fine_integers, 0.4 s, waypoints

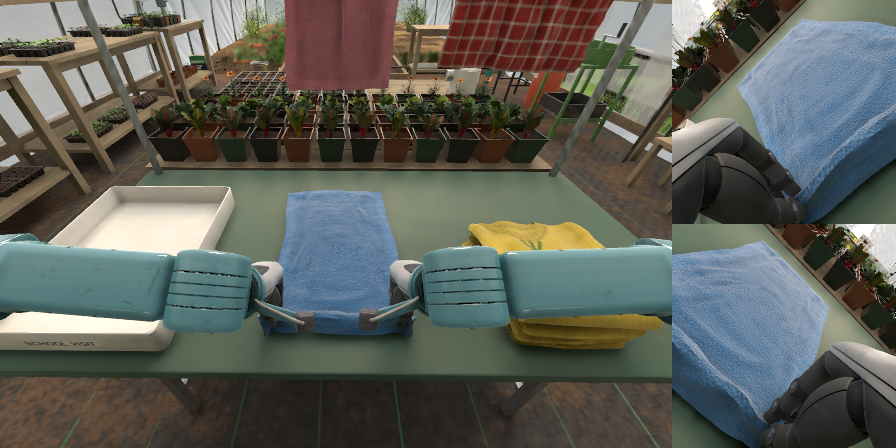R 471 -103 35, -3 0 -100, 100 0 -3, 0, tips 14 35 125, 22 49 125, 1 51 125. L 469 101 34, -2 0 -100, -100 -1 2, 0, tips 14 -39 125, 20 -54 126, 2 -53 125. Base. Head 0 40. Camera 208 0 447, 77 0 -64, 0 -100 0
47131,-10327,3487,-22087,-22073,369,0,1449,3536,12534,2175,4932,12535,140,5068,12547,46932,10119,3444,22170,-22029,-285,8,1354,-3856,12465,1953,-5435,12556,242,-5294,12537,0,0,0,-3,6990

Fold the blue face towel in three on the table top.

49218,-10552,8052,-21597,-21583,1359,0,1925,7235,10824,1766,2621,11331,463,3899,11875,48916,10030,8057,21663,-21550,-1323,0,1883,-7212,10823,1968,-3248,11491,458,-4148,11900,-5,0,0,-3,6992
